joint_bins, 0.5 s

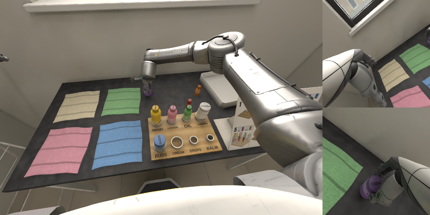R joints 86 27 -94 68 -121 54 -105, 737 2 76, 0 0 -100, 100 0 0, 43, tips 13 19 134, 26 78 136, 7 78 135, -11 46 60. L joints 20 86 18 128 85 -94 42, 498 456 427, 0 0 -100, -100 0 0, 104, tips 9 10 133, 25 -112 135, 7 -113 135, -11 -113 131. Torso joints 739. Base. Head -8 52. Camera 131 -8 631, 61 -9 -79, -14 -99 0

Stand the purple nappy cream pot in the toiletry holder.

145 152 133 159 143 143 125 71 128 129 128 128 128 128 128 128 128 128 128 128 128 128 128 128 128 128 128 255 128 128 128 128 128 128 128 128 128 128 128 128 128 128 128 128 128 128
